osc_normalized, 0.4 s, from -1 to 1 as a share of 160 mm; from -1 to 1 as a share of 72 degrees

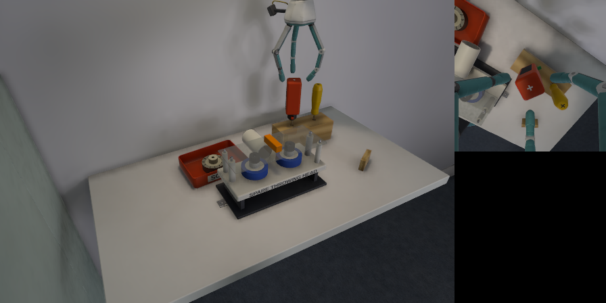R 386 -661 241, 0 0 -100, -67 -74 0, 71, tips 0 -42 199, 36 21 199, -36 21 199. Base. Camera 260 207 586, 31 -75 -58, -94 -35 -4

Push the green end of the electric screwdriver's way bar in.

[-0.008, -0.010, -0.433, 0.001, 0.001, -0.030, 0.18, 0.000, 0.000, 0.000, 0.000, 0.000, 0.000, 0.000, 0.000, 0.000, 0.000, 0.000, 0.000]
